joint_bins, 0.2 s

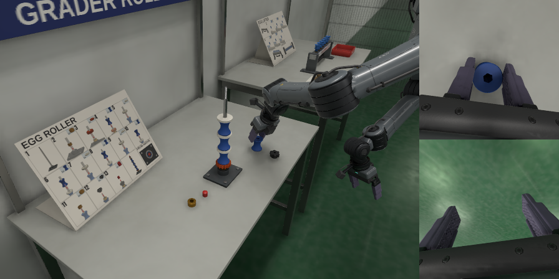R joints -15 -6 -51 76 13 -89 172, 84 63 640, -40 -8 -91, 69 -69 -24, 94. L joints 61 32 -93 85 -40 -25 -92, 538 86 796, 33 -28 -90, -64 -77 0, 42. Torso joints 464. Base. Camera 337 1112 1450, 31 -78 -55, -93 -37 0

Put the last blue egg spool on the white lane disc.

128 128 128 128 128 128 128 255 128 128 128 128 128 128 128 88 128 128 128 128
